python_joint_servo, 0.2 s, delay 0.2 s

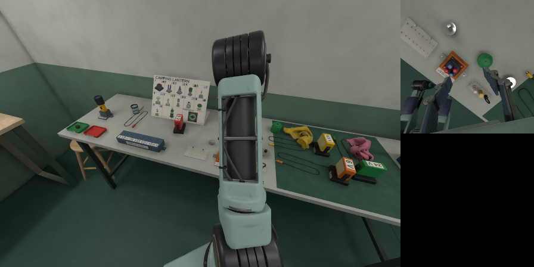R joints 16 35 -23 91 16 56 -63, 479 -293 153, 1 -1 -100, 32 -95 1, 80. Torso joints 347. Base. Camera -2 103 691, 69 -28 -66, -38 -92 0
arm.servo_j([0.287, 0.616, -0.408, 1.593, 0.279, 0.982, -1.106])
arm.gripper.move(0.080)
torso.move(0.347)
base.move(0.000, 0.000, 0.000)

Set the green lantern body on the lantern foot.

arm.servo_j([0.289, 0.616, -0.408, 1.593, 0.280, 0.982, -1.107])
base.move(-0.030, -0.067, 0.079)
